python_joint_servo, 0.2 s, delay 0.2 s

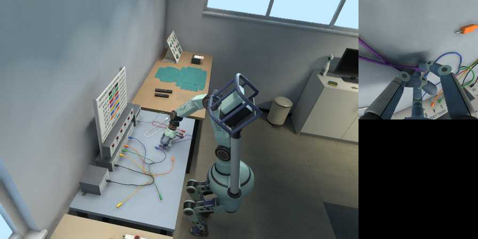R joints 23 7 123 44 45 -117, 388 -58 13, 19 36 -91, 44 80 41, 18, tips 0 27 105, 11 3 144, -12 4 145. Torso joints 104. Base. Camera 212 1174 1236, 6 -79 -61, -98 -16 10
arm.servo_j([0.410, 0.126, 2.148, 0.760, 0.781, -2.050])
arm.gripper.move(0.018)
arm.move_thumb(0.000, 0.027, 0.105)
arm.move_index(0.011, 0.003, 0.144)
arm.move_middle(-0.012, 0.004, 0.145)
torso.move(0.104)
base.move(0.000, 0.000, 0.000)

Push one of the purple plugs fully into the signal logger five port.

arm.servo_j([0.426, 0.122, 2.144, 0.753, 0.796, -2.056])
arm.gripper.move(0.003)
arm.move_index(0.000, 0.002, 0.139)
arm.move_middle(-0.002, 0.003, 0.141)
